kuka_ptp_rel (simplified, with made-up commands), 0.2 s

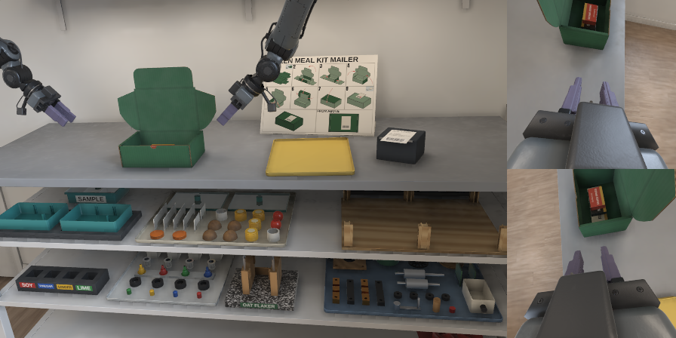R joints 4 61 -53 94 -40 13 4, 259 -243 154, 0 71 -71, 100 0 0, 36. L joints 12 63 -58 86 -43 22 0, 276 297 154, -3 -71 -71, -100 5 0, 37. Torso joints 783. Base. Camera -1118 -590 534, 91 18 -36, 16 -98 -6

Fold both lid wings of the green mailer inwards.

R: PTP_REL {A1 4.05, A2 -1.44, A3 0.69, A4 -0.06, A5 -3.65, A6 -1.08, A7 2.32}
L: PTP_REL {A1 2.80, A2 -2.03, A3 1.09, A4 2.31, A5 -2.03, A6 -3.51, A7 3.87}
